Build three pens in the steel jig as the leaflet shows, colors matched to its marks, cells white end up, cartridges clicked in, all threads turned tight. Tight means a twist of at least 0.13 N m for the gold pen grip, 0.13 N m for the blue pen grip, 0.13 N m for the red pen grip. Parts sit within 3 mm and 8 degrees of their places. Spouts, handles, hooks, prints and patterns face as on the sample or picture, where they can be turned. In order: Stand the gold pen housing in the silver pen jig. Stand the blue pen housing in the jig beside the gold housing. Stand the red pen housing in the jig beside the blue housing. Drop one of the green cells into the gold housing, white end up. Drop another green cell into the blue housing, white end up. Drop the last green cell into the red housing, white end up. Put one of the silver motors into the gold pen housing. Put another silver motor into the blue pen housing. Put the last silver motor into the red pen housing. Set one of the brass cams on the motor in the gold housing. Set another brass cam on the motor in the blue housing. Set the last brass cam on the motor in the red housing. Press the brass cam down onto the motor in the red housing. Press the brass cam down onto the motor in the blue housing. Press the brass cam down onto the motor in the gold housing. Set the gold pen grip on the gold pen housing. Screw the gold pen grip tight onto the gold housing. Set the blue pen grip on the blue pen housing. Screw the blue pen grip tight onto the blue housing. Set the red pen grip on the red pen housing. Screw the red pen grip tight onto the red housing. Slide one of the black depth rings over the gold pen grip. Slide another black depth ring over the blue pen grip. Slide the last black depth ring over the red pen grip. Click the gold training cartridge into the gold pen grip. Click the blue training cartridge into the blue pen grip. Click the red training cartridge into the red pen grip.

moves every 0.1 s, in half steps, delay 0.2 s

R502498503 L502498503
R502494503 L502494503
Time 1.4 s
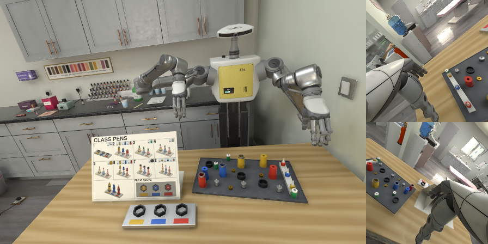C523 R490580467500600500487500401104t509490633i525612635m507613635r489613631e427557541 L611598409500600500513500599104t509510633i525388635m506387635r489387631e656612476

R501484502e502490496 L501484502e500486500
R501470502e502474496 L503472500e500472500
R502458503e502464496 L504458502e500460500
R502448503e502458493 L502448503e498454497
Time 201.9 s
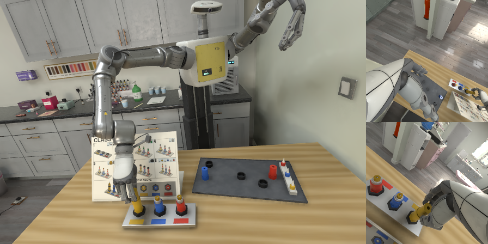C523 R440621375500600500501500400029t515528634i526573635m506573635r489544571e419510460 L562502401433573512447441562104t509510633i525388635m506387635r489387631e592488494

hold
R504496505
R505496506
hold
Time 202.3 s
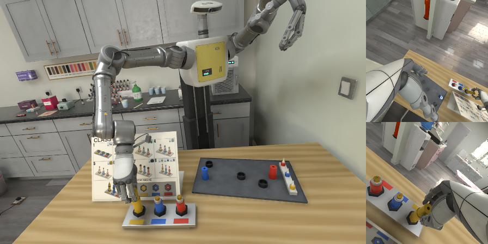C523 R440621375500600500501500400029t515528634i526573635m506573635r489544571e419510460 L563502401433573512447441562104t509510633i525388635m506387635r489387631e592488494

hold
R506496505500494500500t500499500m500499500
R504496505500488500500t500503500i500497500m500496500
Ri500496500m500495500
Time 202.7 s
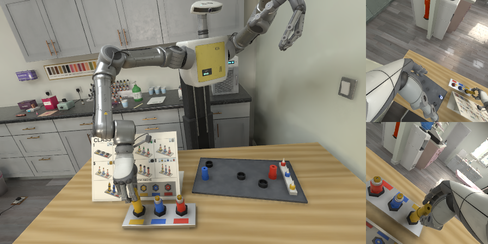C523 R441620375500600500502500400029t515528634i526573635m506573635r489544571e419511461 L563502401433573512447441562104t509510633i525388635m506387635r489387631e592488494

Rm500495500
Rt500498500i499496500m500495500
Ri499496501m501500500
Rt500499500i500496500
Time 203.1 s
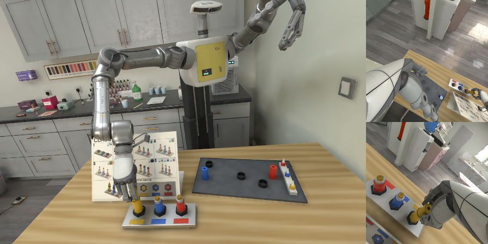C523 R440620375500600500506500400024t515529634i526569635m506568636r489544571e417512462 L562502402433573512447441562104t509510633i525388635m506387635r489387631e592488494

R504498505i500500499m500499500
R505500506500508500500t501509498i499496498m499494498r500500499
R505498506500516500500t501515497i499494498m499491497r500500497
R505496506500528500500t501512498i499495499m500493498
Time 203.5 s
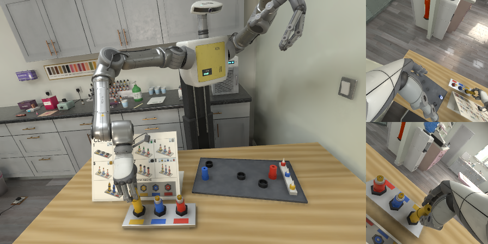C523 R440621375500600501504500400023t515528634i525567635m507567635r489544571e418511461 L563502401433573512447441562104t509510633i525388635m506387635r489387631e592488494

R504496505501538502500t501514497i499494498m500493497r500500497e529492475
R502496503500544503500t501516496i499492498m500491497r500500497
R501496504500546503500t501519494i499491497m499489495r500500497e513512488
R501496504498562501500t501522493i498490497m499488495r500501497
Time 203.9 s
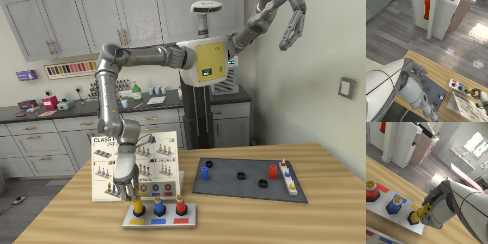C523 R441621375501600500479501402021t515530634i525566635m507567635r489544567e422508458 L563503401432573512447441561104t509510633i525388635m506387635r489387631e592488494

R501498504501580502500t502523492i498489496m499488494r500501497
R502496503500564503500t501523492r500501497
R505496504500530503500t501522492r500501497
Rt501522493
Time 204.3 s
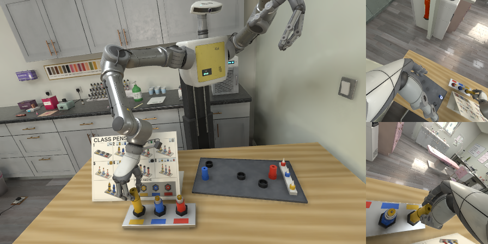C523 R440621375500600500438500422019t515531634i526566635m506567635r489545563e427511454 L562502401433573512447441562104t509510633i525388635m506387635r489387631e592488494

Rt501522493r500501498
Rt501522493r500501499
Rt501523493m500488495
R500496503t501523493
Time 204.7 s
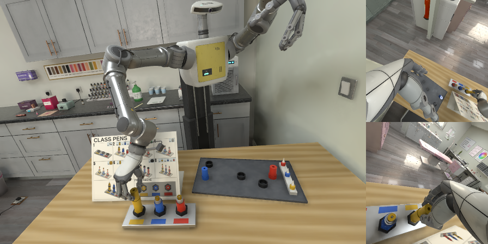C523 R441621375500600500435500424020t515531634i526566635m506566635r489546560e428511453 L563502401433573512447441562104t509510633i525388635m506387635r489387631e592488494

Rt501523493
Rt501523493
Rt501523492
Rt501523492
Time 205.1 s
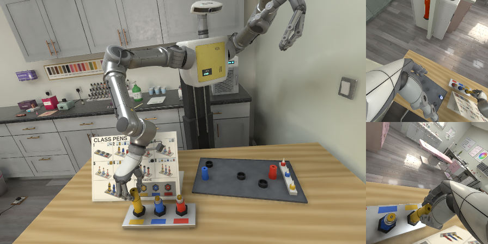C523 R440621375500600500435500424020t515531634i526566635m507567635r489546560e428511453 L563502401433573512447441562104t509510633i525388635m506387635r489387631e592488494

Rt500523492
R500494503500510500500t500523492
R500494503500536500500t500522492
R501496504500558500500t500522492
R502496503500570500500t500522492
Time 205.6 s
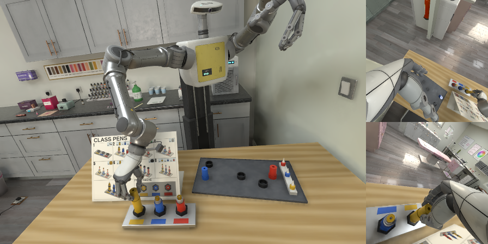C523 R440620375500600500427500431020t515531633i526566635m507567635r489546560e429512452 L563502401433573512447441562104t509510633i525388635m506387635r489387631e592488494

R502496503500564500500t500522493i498490497
R504496505500538500500t500522493
Rt500522493
Rt500523493
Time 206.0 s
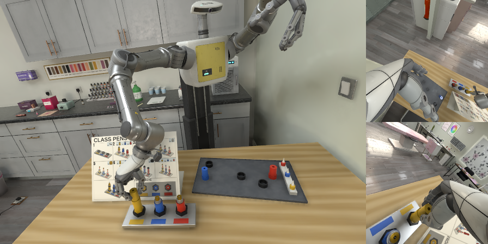C523 R440621375500600500406500466020t515531633i526566635m507567635r489546560e436516447 L563503401433573512447441561104t509510633i525388635m506387635r489387631e592488494

Rt500523493
Rt500522493
Rt500522492
R501496502500508500500t500522492
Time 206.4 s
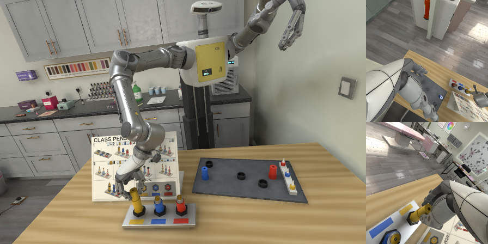C523 R440621375500600500406500467020t515531633i526566635m507567635r489546560e436516447 L563502401433573512447441562104t509510633i525388635m506387635r489387631e592488494

R500496503500534500500t500522492
R501496504500560500500t499522493
R501494504500572500500t499522493
R502494503500562500500t499522493
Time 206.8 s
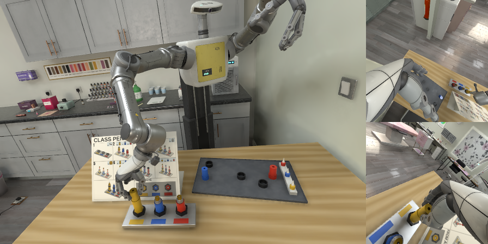C523 R440621375500600500400500496020t515531633i526566635m507567635r489546560e440519445 L563502401433573512447441562104t509510633i525388635m506387635r489387631e592488494

R501496504500536500500t499522493
Rt499522493
Rt499522493
Rt499523493
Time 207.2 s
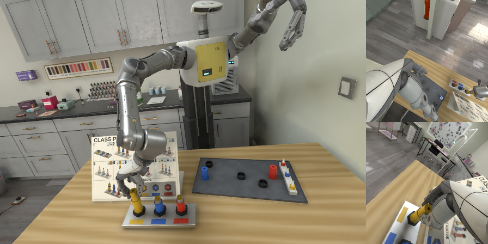C523 R440621375500600500402500519020t515531633i526566635m507567635r489546560e445524443 L563502401433573512447441561104t509510633i525388635m506387635r489387631e592488494

Rt499523493
Rt499520494i498491497m500489495
R502496503500502500500t499509498i499496499m500495498
R502496503500506500500t500500499i501500500m499500500
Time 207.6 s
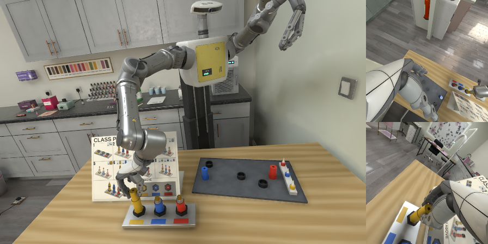C523 R440621375500600500402500518020t515530634i525566635m507567635r489546560e445524443 L563502401433573512447441562104t509510633i525388635m506387635r489387631e592488494

R501494504t500499500i500501500m500501500
Rm500501500
Ri499501500
Rt500499500i500502500m500502500
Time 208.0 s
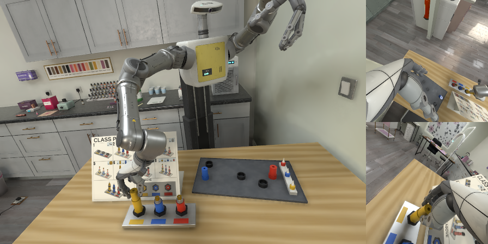C523 R440620375500600500402500521024t515528634i526567635m507568636r489546560e446524442 L563502401433573512447441562104t509510633i525388635m506387635r489387631e592488494

R501496504500472500500t500497500i500504500m500503500e496484501
R500496503500434500500m500503499
R501496504500412500500t500499500i500503500m500503500r500499503
R501496504500404500500t500501500i500502500m500502500r500499506
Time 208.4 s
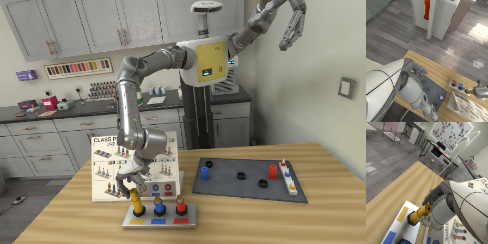C523 R440621375500600500400500490030t515526634i526571635m507572635r489546560e443520444 L563502401433573512447441562104t509510633i525388635m506387635r489387631e592488494

R501496504498404501500t500502500r500499506
R501496504499404498500i500501500r500499506
R502496503499404498500r500499505
R502496503499404498500r500499504
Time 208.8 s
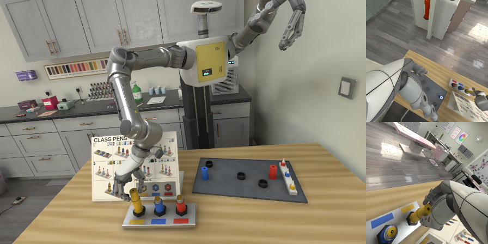C523 R440620375500600500424500435030t515527634i526573635m507573636r489545567e430512451 L563502402433573512447441562104t509510633i525388635m506387635r489387631e592488494

R501496504499418498500
R499496506499436498500
R501496504499448498500e492500506
R504498505499452498500
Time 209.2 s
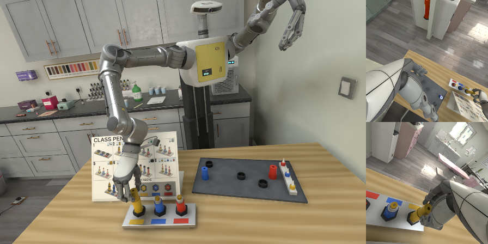C523 R440620375500600501474501404030t515528634i526573635m507573636r489544571e422509458 L563502402433573512447441562104t509510633i525388635m506387635r489387631e592488494

R500496500497468500500
hold
R501496504499498498500
hold
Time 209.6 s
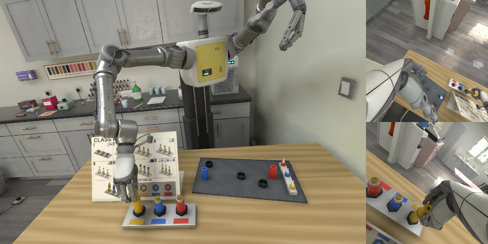C523 R440620375499600500497500400030t515528634i526573635m507573636r489544571e420509459 L563502401433573512447441561104t509510633i525388635m506387635r489387631e591488494

R504496505
hold
Ri500499500m500499500
R505498506500496500500t500503501i500496500m500495500
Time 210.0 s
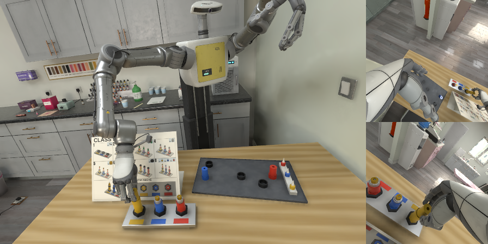C523 R440620375500600500497500400030t515528634i526573635m507573636r489544571e420509460 L563502401433573512447441562104t509510633i525388635m506387635r489387631e591488494

R503498508500490500500t501504501i500495500m500494500
R502496506500490500500t501504500i500495500m500494500
Rt500500499i500495500m500494500
Rt501505499i500499500m500498499
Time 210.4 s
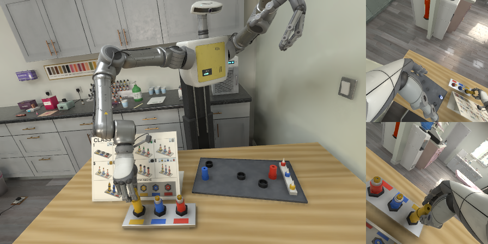C523 R440620375500600500502500400023t515530635i526569636m507569636r489544571e418511461 L563502401433573512447441562104t509510633i525388635m506387635r489387631e591488494

Rt502515496i499495498m500495497r500500498
Rt503526493i498492497m499491496r500500497
Rt503527491i498488496m499488494r500500497
R505498506500506500500t502526491r500500497
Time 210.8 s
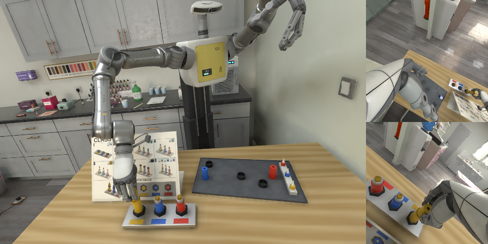C523 R440620375500600500503500400020t515532634i526568635m507568636r489544569e418511461 L563502401433573512447441562104t509510633i525388635m506387635r489387631e591488494

R504498505500514500500t502525491i498487495m500487494r500500497e526490478
R504498505500526500500t502525492r500500497e531488474
R504498505500540500500t502525492i498487496r500501497
R501498504500550503500t502526491i498488496r500501497
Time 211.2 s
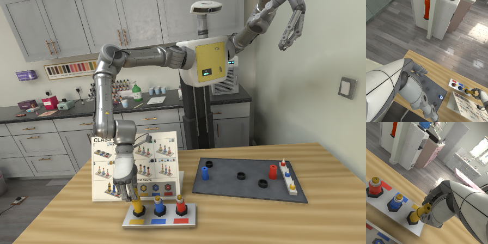C523 R440620375501600500493500400019t516532634i526568635m507567635r489544565e421508458 L563502402433573512447441562104t509510633i525388635m506387635r489387631e591488494

R502498503500556503500t502526491r500501497
R502498503500554503500t502526491r500501497
R501498504500534503500t502526491
Rt502526491r500501499
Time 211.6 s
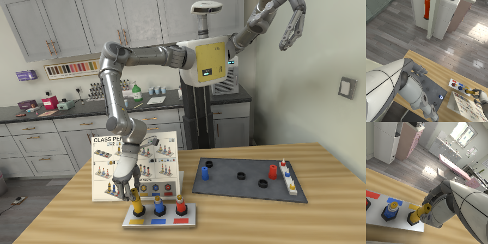C523 R440620375500600500457500410019t516532634i526568635m507567635r489545562e426508455 L563502401433573512447441562104t509510633i525388635m506387635r489387631e591488494

Rt502526491r500501499
R501496504500500500500t502526491
Rt502526491
Rt502526491
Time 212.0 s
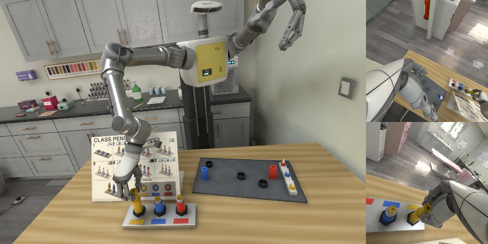C523 R440620375500600500452500412019t516532634i526568635m507567635r489546560e427508454 L563502401433573512447441562104t509510633i525388635m506387635r489387631e591488494

R502498503500508500500t502526491
R502498503500534500500t502526491
R502498503500558500500t502526491
R502498503500570500500t502526491
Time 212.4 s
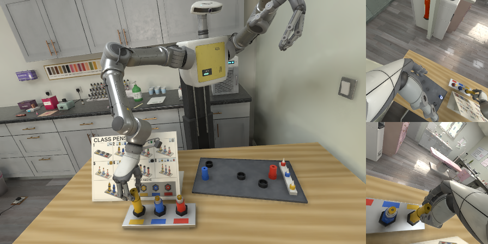C523 R440620375500600500443500418019t516532634i526568635m507567635r489547560e428508453 L563502402433573512447441562104t509510633i525388635m506387635r489387631e591488494

R502498503498564501500t502526491
R502498503500538503500t502526491
R501498504501514502500t502526491
Rt502526491
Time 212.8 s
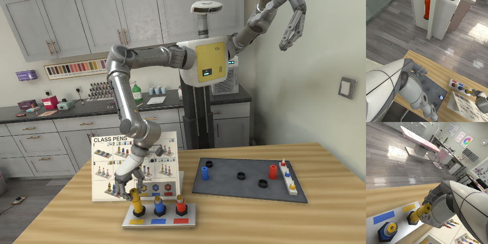C523 R440620375500600500415500448019t516532634i526568635m507567635r489547560e434511449 L563502401433573512447441562104t509510633i525388635m506387635r489387631e591488494

Rt502526491
Rt502526491m499488495
Rt502526491
R501498502t502526491
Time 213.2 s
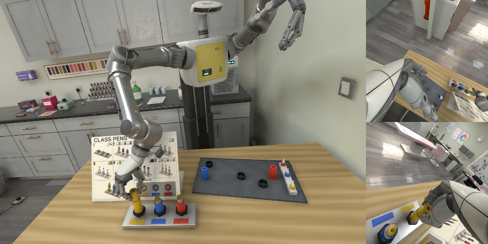C523 R440620375500600500415500448019t516532634i526568635m507567635r489547560e434512449 L563502402433573512447441562104t509510633i525388635m506387635r489387631e591488494

Rt502525491
Rt502525491
Rt502525491
Rt502525491
Rt502525491
R501498502500522500500t502525491
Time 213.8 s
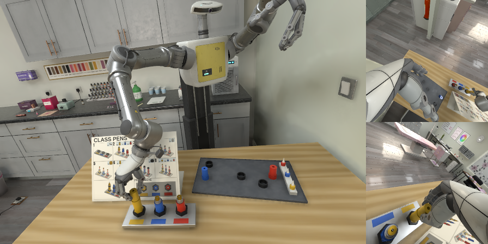C523 R440620375500600500415500448019t516532634i526568635m507567635r489547560e434512448 L563502401433573512447441562104t509510633i525388635m506387635r489387631e591488494

R501498502500550500500t501525491
R501498502498566501500t501525491
R502498503498570501500t501525491
R501498504500552500500t501525491
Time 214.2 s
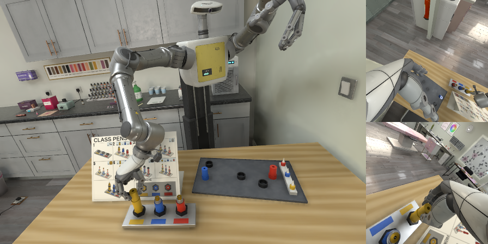C523 R440620375500600500403500474019t516532634i526568635m507567635r489547560e439515445 L563502402433573512447441562104t509510633i525388635m506387635r489387631e591488494

R501498504500524500500t501525492
Rt501525492
Rt501525491
Rt501525491
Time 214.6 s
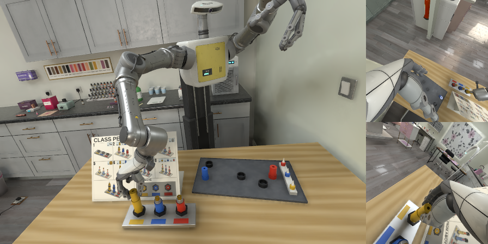C523 R440620375500600500400500498019t516532634i526568635m507567635r489547560e443519443 L563502401433573512447441562104t509510633i525388635m506387635r489387631e591488494

Rt501523492i498489496m499489495
R501498502500502500500t500510497i499495498m500495498
R500498503500504500500t500499500i501500500m501500500
R500498503500504500500i500501500m500501500
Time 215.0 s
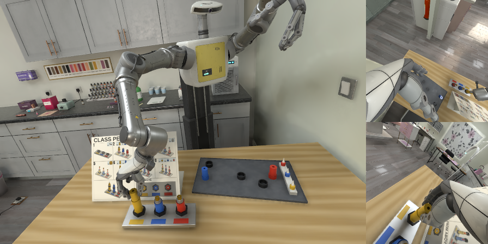C523 R440621375500600500400500498020t515532634i526568635m507567635r489547560e443519443 L563502401433573512447441562104t509510633i525388635m506387635r489387631e591488494

Rm500501500
Rt500500499i499501500m500501500
Rt500499500i500502500m500502500
R501498504498470501500t499497500i500504500m500504500
R500498503498428501500t499497500m500504500
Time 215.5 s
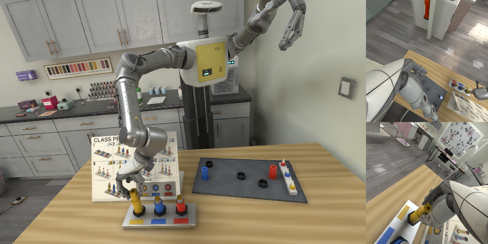C523 R440621375500600500400500500024t515529634i526570635m507569635r489547560e444519443 L563502401433573512447441562104t509510633i525388635m506387635r489387631e591488494

R501496504500402500500t500498500i500502500r500499501
R502494506500396500500t500501500r500498505
R501494504499394498500t500501500r500499506
R501496504499394498500r500499506e448482537
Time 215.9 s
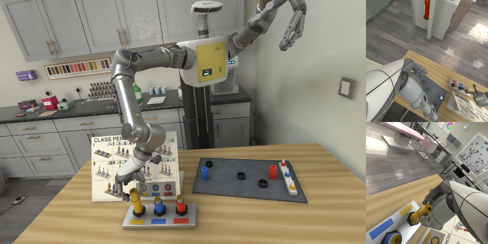C523 R440621375500600500413500450031t515527634i526573635m507573635r489546561e433512449 L563502401433573512447441562104t509510633i525388635m506387635r489387631e591488494

R501496504500410500500r500499506
R502496503499434498500r500499505
R501496504499448498500
R501496504500452497500
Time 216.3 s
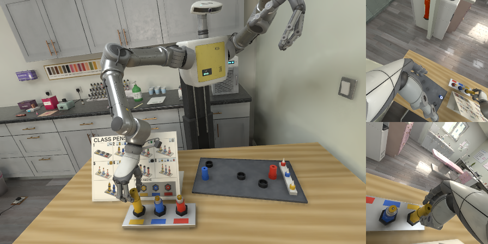C523 R441621375499600500465500406030t515528634i526573635m507573635r489544569e424508456 L562502402433573512447441562104t509510633i525388635m506387635r489387631e592488494

R501496504499458498500
R498494501497476500500
hold
hold
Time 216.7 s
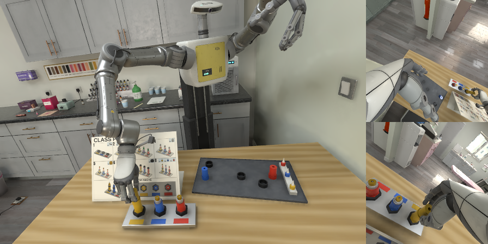C523 R441621375499600501496500400030t515528634i526573635m507573635r489544571e421509459 L563502401433573512447441562104t509510633i525388635m506387635r489387631e592488494

hold
hold
hold
R503496508
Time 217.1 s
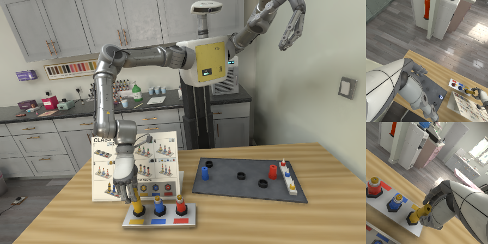C523 R440621375500600500497500400030t515527634i526573635m507573635r489544571e420509459 L563502401433573512447441562104t509510633i525388635m506387635r489387631e592488494

hold
hold
R506498508500494500500m500499500
R505498506500490500500t501504500i500497500m500496500
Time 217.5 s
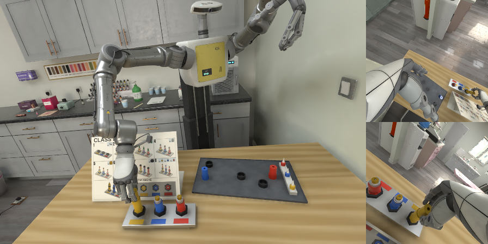C523 R440620375500600500497500400030t515527634i526573635m507573635r489544571e420509459 L563502401433573512447441562104t509510633i525388635m506387635r489387631e592488494

R502496506500492500500i500496500m500495500
Rt501504500i500496500m500495500
R504496505t500499500i500496500m500499500
Ri500496500
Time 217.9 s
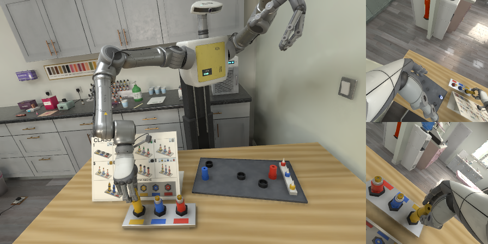C523 R440620375500600501503501400024t515530634i526570635m507570636r489544571e419510460 L563502401433573512447441562104t509510633i525388635m506387635r489387631e592488494

Rt500499500i500495500
Rt501507499i499499500m500496499
R503498508500508500500t502517496i499496498m499492497r500500498
R503498508500518500500t502516496i499496498r500500497
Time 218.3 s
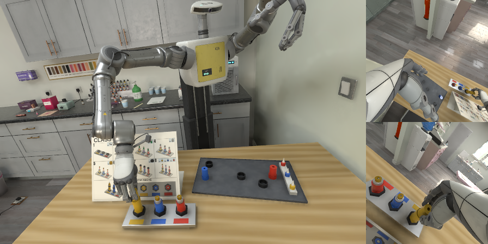C523 R441620375500600500502500400024t515528634i526567636m507569636r489544571e419510460 L563502401433573512447441562104t509510633i525388635m506387635r489387631e592488494

R505498506500532500500t501516495i499492497m499492496r500500497
R504498505500544500500t501518495i498491497m500490496r500500497
R502496503500554503500t501520494i498490497m500489496r500500497
R502496503500560503500t502523493i498489497r500500497
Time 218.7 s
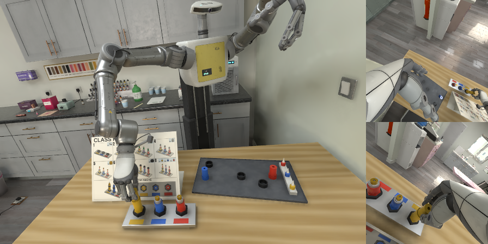C523 R441621375501600500486500401020t515532634i526568635m506568635r489544568e423507457 L563502401433573512447441562104t509510633i525388635m506387635r489387631e592488494

R501498504498546501500t502524492i498488496m499488495r500501497
R501498504498522501500t502524492r500501497
R501498504501506502500t501523492r500501497
Rt500516495i499492497m500492497r500501497
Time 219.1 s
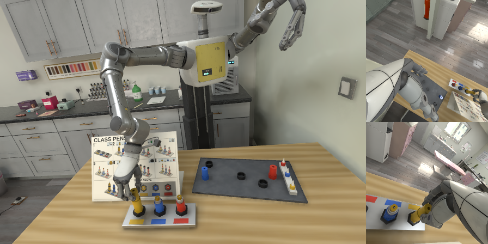C523 R441621375501600499453500412020t516532634i525567635m506568635r489545564e426508455 L563502401433573512447441562104t509510633i525388635m506387635r489387631e592488494

Rt500516495
Rt500516496r500501499
Rt500516495
Rt500516495
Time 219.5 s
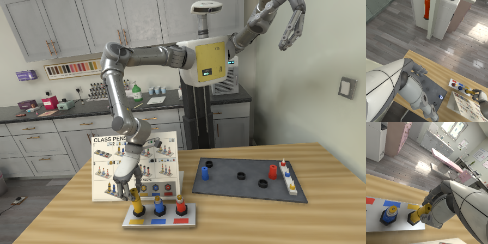C523 R441621375500600500452500412020t515532634i525568635m506568635r489546560e426508454 L563502401433573512447441562104t509510633i525388635m506387635r489387631e592488494

R500498503t500516495i499492498
Rt500516495
Rt499516495
Rt499516495
Rt499516495
R501498504500508500500t499516495
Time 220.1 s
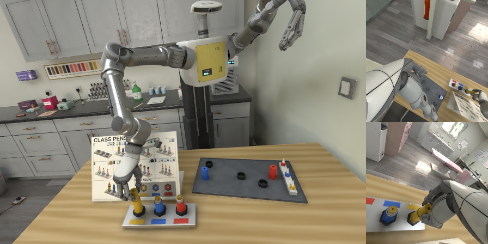C523 R441621375500600500452500412020t515532634i526567635m506568635r489546560e427508454 L563502401433573512447441562104t509510633i525388635m506387635r489387631e592488494

R501498504500532500500t499516495
R501498504500556500500t499516495
R502498503500570500500t499517495m500491497
R501498502498566501500t499520494i498490497m500490496
